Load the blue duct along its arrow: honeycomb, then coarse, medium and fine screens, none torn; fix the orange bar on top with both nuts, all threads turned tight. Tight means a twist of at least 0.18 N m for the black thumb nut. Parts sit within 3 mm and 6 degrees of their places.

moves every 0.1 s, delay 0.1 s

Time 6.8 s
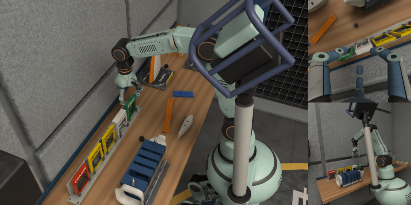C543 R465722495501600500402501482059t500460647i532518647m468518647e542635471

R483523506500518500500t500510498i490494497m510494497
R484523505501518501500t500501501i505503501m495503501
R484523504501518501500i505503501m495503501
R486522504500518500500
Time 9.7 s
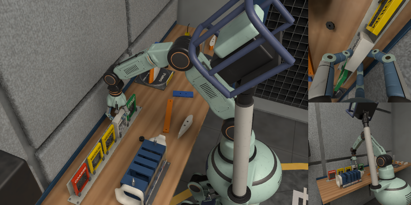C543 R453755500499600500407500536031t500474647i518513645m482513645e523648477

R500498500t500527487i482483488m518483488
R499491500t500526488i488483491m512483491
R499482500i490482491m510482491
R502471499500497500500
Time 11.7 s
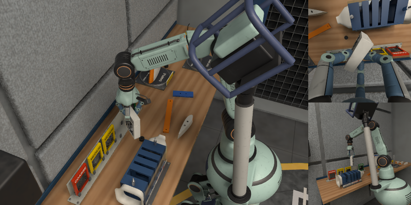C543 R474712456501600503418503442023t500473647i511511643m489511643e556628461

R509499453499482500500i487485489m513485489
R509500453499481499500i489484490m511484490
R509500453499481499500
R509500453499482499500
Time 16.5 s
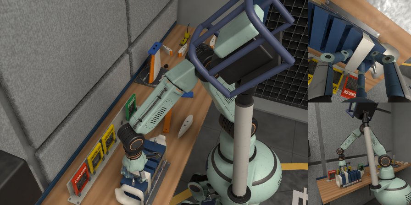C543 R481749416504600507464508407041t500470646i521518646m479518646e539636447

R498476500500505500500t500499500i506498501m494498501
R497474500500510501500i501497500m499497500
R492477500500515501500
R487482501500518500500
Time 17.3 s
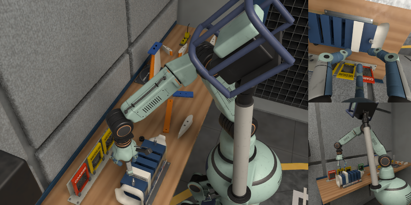C543 R472735416504600505431506428046t500469647i527515647m473515647e539635448

R469500502500518501500
R469501502499518502500
R469501502500518502500
R470500502500518501500
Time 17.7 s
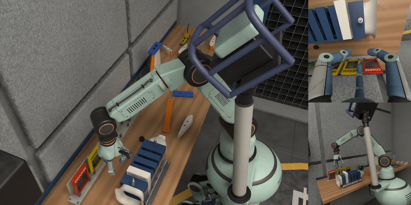C543 R458735417504600503414505450046t500469647i527515647m473515647e530641446

R469500502500518501500
R469501502500518502500
R470501502500518502500
R469500502499518501500
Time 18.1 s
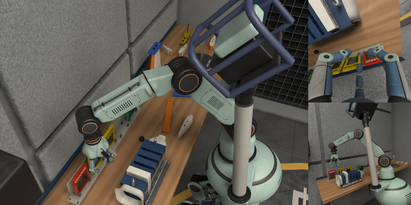C543 R443735417503600502402503479046t500469647i527515647m473515647e519650444

R469500502499518501500
R470501502500518502500
R472503502500518502500
R475506502500518501500
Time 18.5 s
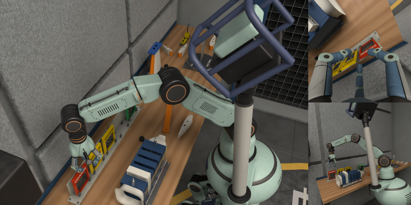C543 R429735418502600501400502507046t500469647i527515647m473515647e510660442

R480511501500518501500
R485515500500517501500
R491517500500515501500
R496516501500512501500
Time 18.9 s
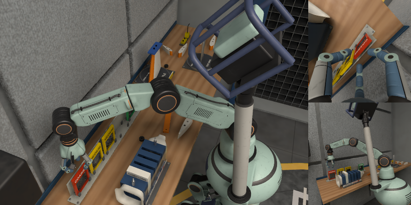C543 R422741418501600500405501532046t500469647i527515647m473515647e504669441

R499510501500507501500
hold
hold
R497506502500498500500t500505500i495497500m505498500
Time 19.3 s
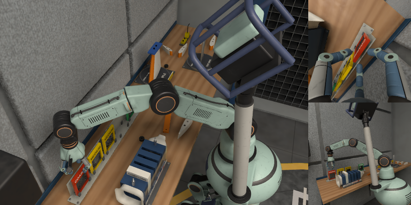C543 R422744418500600500407500538046t500469647i527515647m473515647e504669441

R495513504
R495518504t500505500m505498500
R497519502500499501500t500503499i495497498m505497498
R499517501t500510496i487492494m513492494
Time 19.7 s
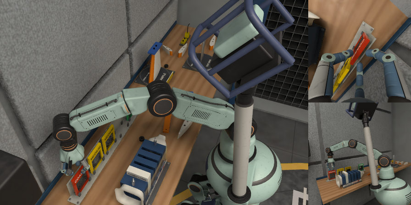C543 R420751419500600500407500536034t500475646i521512647m479513646e502672441

R501513500t500501500i501500500m500499500
R501507500i504502502m496502502
R500502500t500495502
Rt500498501m497502501
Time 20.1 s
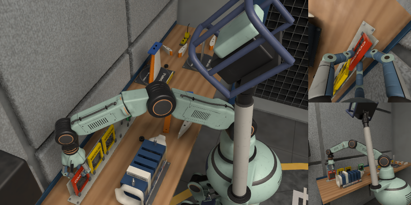C543 R420754419500600500406499535031t500476646i520512646m479512646e502673441

hold
Rt500504500i496498500m504498500
Rt500512500i489494500m510494500
Rt500512500i489494500m510494500
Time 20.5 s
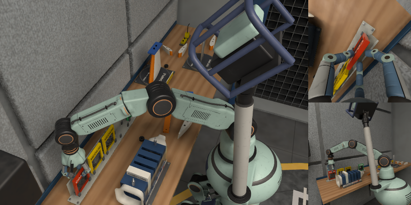C543 R420754419500600500406499535024t500480647i517510647m482510647e502673441

Rt500502499i496498498m503498499
Rt500509495i488492492m512493493
Rt500517489i479487484m521487485
R500499500t500522487i476485482m524485482
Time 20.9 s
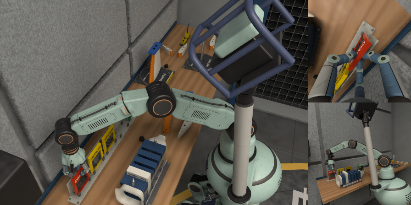C543 R420754419500600500406500535008t500485646i507507643m492507643e502673441

R500492500t500522487i483486487m517487487
R500483500t500522487i485485488m516486487
R502472499500497500500i486484488m515485487
R505463498500493500500
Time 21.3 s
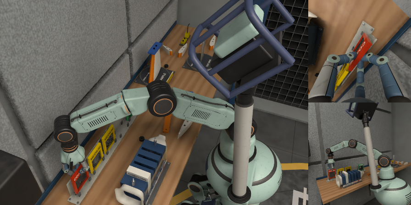C543 R421747419500600500406500534006t500485645i505507643m493507643e503670441

R510463498500488500500
R514465498500484499500i487483488m514484487
R516467497500482499500
R516467496500481500500
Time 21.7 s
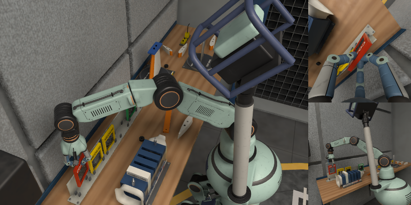C543 R426732418500600500401500512006t500485645i505506643m493506643e509662442

R517469497500481500500
R518471498500481499500i488482488m513483488
R520474499500481499500
R522478500500481499500i489482489
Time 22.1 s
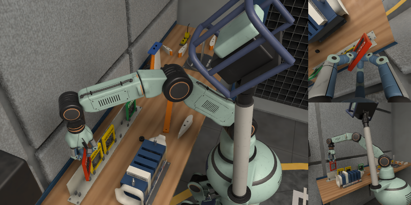C543 R434719417500600500401500483006t500485645i505506643m493506643e517653443

R526482502500481499500
R528487503500482500500
R530491505500482500500t500523486i490482489m511483488
R532494506500481499500
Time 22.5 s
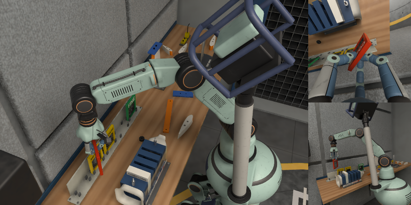C543 R447713419500600500410500456006t500485645i506506643m493506643e528643447

R534497506501481499500
R535499507501482499500i491481490m511483489
R535499507500482499500
R536499507500481499500t500524486i492481490m510483490
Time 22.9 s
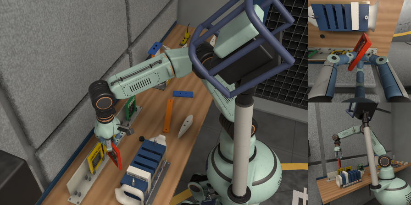C543 R462712422501600501427501432006t500484645i506506643m493505643e541634451

R536499507500481499500
R536500507500482500500
R535500508500482500500t500525485i493481490m509483489
R534502507500482499500
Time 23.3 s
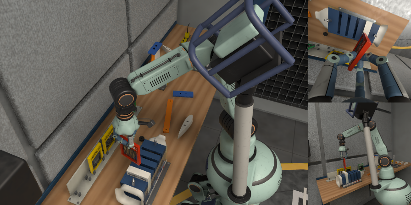C543 R478713426500600501449501414006t500484646i506505644m493505643e555628457

R527514505500485499500i494481491m508482490
R519526504500490499500
R509527502500495499500
R503521501
